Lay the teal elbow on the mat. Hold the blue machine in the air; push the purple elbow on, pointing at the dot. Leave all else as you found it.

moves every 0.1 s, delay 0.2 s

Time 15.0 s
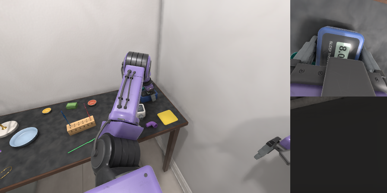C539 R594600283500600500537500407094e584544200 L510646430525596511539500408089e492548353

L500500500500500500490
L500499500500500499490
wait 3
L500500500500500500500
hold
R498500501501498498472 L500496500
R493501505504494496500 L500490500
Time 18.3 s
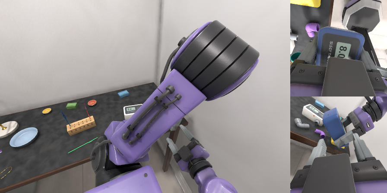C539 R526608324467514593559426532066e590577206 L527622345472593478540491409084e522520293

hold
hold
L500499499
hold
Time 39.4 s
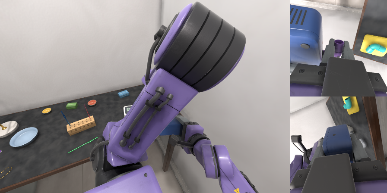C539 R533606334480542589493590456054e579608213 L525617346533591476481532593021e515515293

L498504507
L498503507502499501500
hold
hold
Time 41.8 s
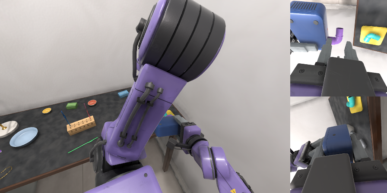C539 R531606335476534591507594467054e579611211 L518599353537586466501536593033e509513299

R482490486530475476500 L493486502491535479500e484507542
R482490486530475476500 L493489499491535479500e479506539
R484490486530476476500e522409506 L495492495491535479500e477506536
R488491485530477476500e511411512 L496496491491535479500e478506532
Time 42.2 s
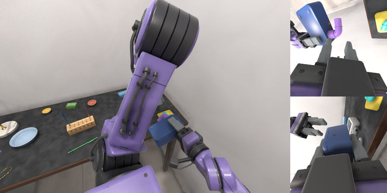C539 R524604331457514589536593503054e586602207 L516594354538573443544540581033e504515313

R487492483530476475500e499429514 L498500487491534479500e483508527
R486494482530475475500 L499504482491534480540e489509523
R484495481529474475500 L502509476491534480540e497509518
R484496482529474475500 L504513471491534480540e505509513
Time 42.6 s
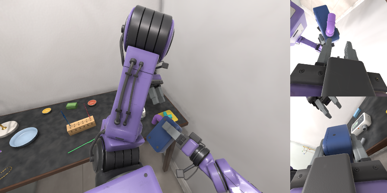C539 R520601326436500577553572544054e588578210 L515593351527559424579532553033e499517322

R484496482530475475500 L505517468491534480528e512510510
R484497482530475475500 L505519466491534480500e517510506
R485497482530475475500 L505520466491533480500e520510503
R486498482529476476500 L504520467491532481500
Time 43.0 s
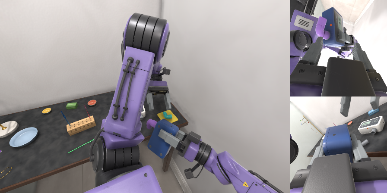C539 R515600321419498558552542574054e585572214 L515597343509548413596518520073e500520325

R488498485525479479500 L504517472493528484500
R491499488519484484500 L503514478494522487500
R494499493512490490500 L502508486497513492500
hold
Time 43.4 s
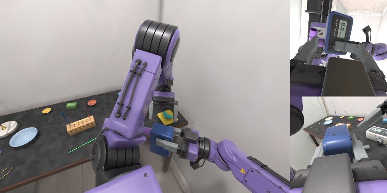C539 R511599316407507535536502593054e581568219 L517603333486539409599497484094e506523326

hold
hold
L500500500500500500500
hold
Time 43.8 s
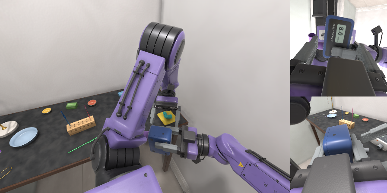C539 R509599314405512528527490596054e580567221 L517605330478538410596490473094e508523325

R500499499 L499502496
L497506488
L494510478500501501500
L493513470
L492515465
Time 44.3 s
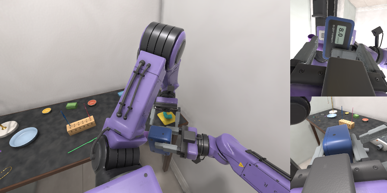C539 R509599314405512528527490596054e580567220 L517606328478538410596490473094e508523325

L491515464e511496483
L491514466
L492512469
L494509476
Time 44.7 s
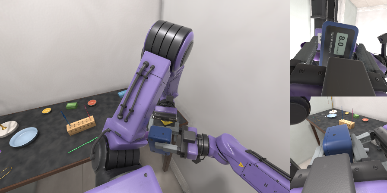C539 R509599314405512528527490596054e580567220 L514612316477537410595490472094e512522319

hold
hold
hold
hold
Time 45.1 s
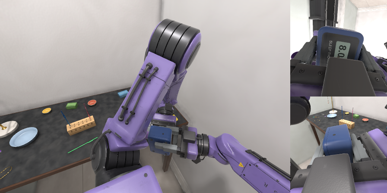C539 R509599314405512528527490596054e580567221 L512614310477538410595490472094e513521317

L500500499501500500460
L500500499501500500460
L500500499500500500460
L500500499500500500490
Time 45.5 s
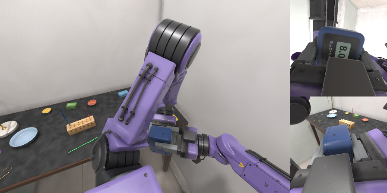C539 R509599314405512528527489596054e580567220 L512614310477538410595491472084e513521317

L500500500500500500490
L500500500500500500490
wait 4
R500500500500500500510
R500500500500500500507
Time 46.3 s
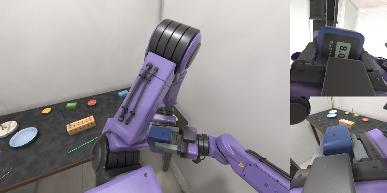C539 R509599314405512528527490596054e580567220 L512614310477538410595490472084e513521317

hold
R500500499
R503499498
R509498497
R519497494
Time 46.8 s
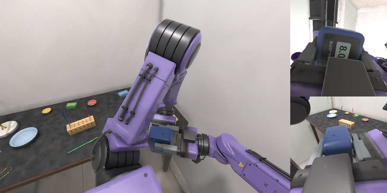C539 R509599314405512528527490596061e580567220 L512614310477538410595490472084e513521317

R529496491
R537495489 L500500503501500500500
R541495488 L500500508503501498500
R539495488 L499501518506503496500
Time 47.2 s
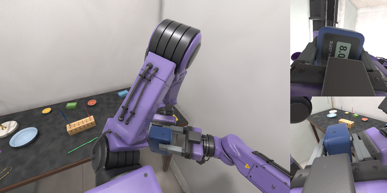C539 R514598312405512528527490596061e582567218 L512614310477538410595490472084e514521317

R532496490 L497503529509505493500
R521497493 L496504541513507490500
L496506553516509488500e499499501
R504499499 L495507563519510485500e498500502
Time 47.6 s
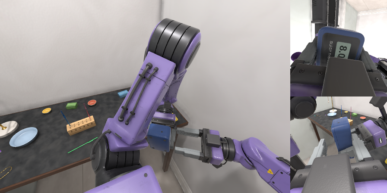C539 R527596309405512528527490596061e586566212 L512615316476545414594488468084e513521317

L495507570521512484500
R501500500 L495507574522513483500
L495506576523513483500
R500500499500500500533 L495506577524513482500
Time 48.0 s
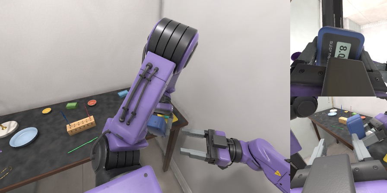C539 R529596308405512528527490596061e586566212 L511617336477565428587480454084e511521319

L496506578524513482500
L497506578524513482500e486502515
L497505578524513483500e485504517
L497504578524512483500e482505519
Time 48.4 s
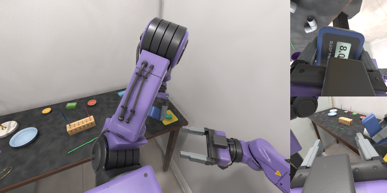C539 R529596308405512528527490596094e586566212 L510620357482582446576477440084e508521323

L497503578524512482500e478506521
L498503578524512482500
L498502579524512482500
L498502578524512482500
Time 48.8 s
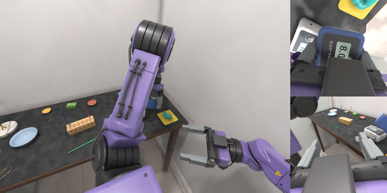C539 R529596308405512528527490596094e586566212 L509622382494595471563481424084e502523329

L498502577523512483500
L499506570521511484500
L500514561518509487500
L502524548513506491500
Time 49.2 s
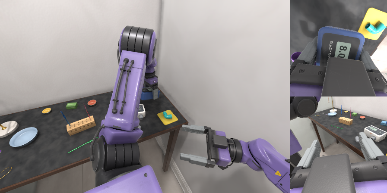C539 R529596308405512528527490596094e586566212 L508623410514599497546491412084e490529340

L503534536509503494500
L504538525
L503538517
L502532512
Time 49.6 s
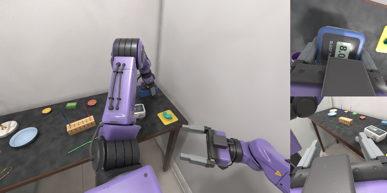C539 R529596308405512528527490596094e586566212 L509632426525597509539499408084e485539349

R500499499 L502524507501500500500
L502518503
L501513500
L500509499
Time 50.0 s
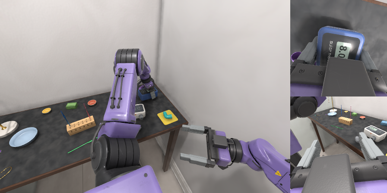C539 R529596308405512528527490596094e586566212 L510641430525596510539500408084e485545352

L500505499
hold
hold
hold
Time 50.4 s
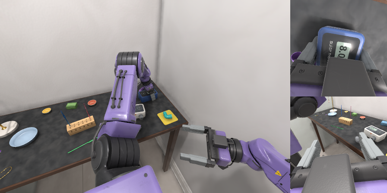C539 R529596308405512528527490596094e586566212 L510646430525596511539500408084e485548354

hold
hold
L500498500
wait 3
L500498499500500500510
hold
hold
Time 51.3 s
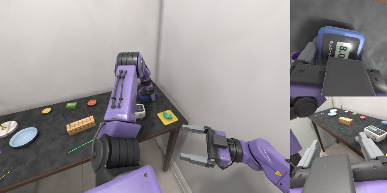C539 R529596308405512528527490596094e586566212 L510646430525596511539500408084e485548354

hold
L499496499
L497488499
L494477497
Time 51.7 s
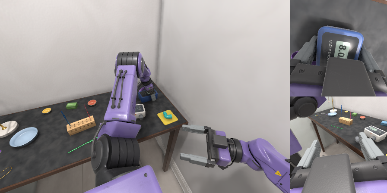C539 R529596308405512528527490596094e586566212 L510645430525596511539500408094e485548354

L491466496e499479489
L489458495
L489451495
L490448495
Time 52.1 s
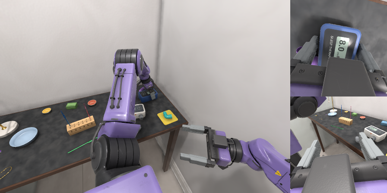C539 R529596308405512528527490596094e586566212 L509640429525596511539500408094e484544352

L490444496
L491448496e503478483
L493456497e507483486
L496470498
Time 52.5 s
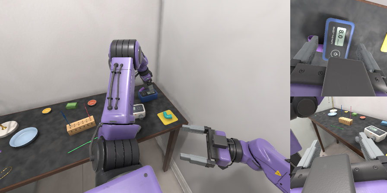C539 R529596308405512528527490596094e586566212 L505623428526596511539500408094e483535346

L499484499
hold
hold
hold
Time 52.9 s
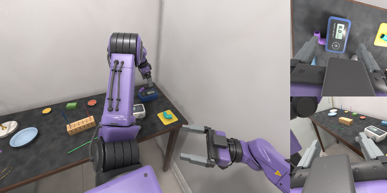C539 R529596308405512528527490596094e586566212 L503612427525596511539500408094e484531342

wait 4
L500501500
hold
hold
hold
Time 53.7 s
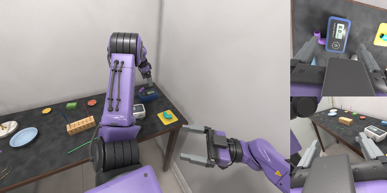C539 R529596308405512528527490596094e586566212 L504612427525596511539500408094e485531342

hold
hold
hold
hold
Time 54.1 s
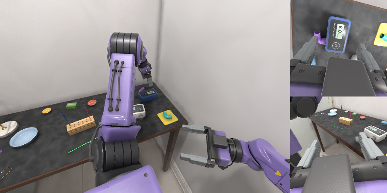C539 R529596308405512528527490596094e586566212 L504612427525596511539500408094e485531342

hold
hold
hold
hold
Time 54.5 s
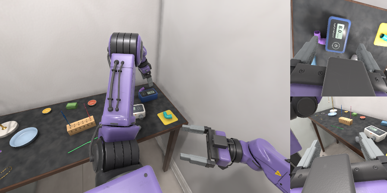C539 R529596308405512528527490596094e586566212 L504612427525596511539500408094e485531343

done
